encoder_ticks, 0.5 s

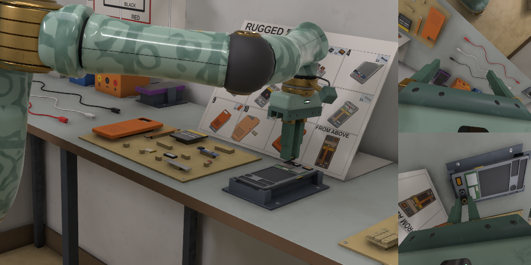R joints 95 52 -84 76 -130 112 78, 579 -377 50, -6 0 -100, -100 1 6, 15. L joints 149 44 -111 97 164 -121 114, 486 241 307, 0 -1 -100, -40 92 -1, 110. Torso joints 222. Camera -375 -1072 429, 68 68 -29, 71 -70 4
3133,2637,1093,2915,571,3324,2940,15,3741,2552,781,3154,3914,671,3348,110,222

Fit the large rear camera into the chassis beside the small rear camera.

3120,2635,1096,2913,572,3310,2947,11,3741,2552,781,3154,3914,671,3348,110,222
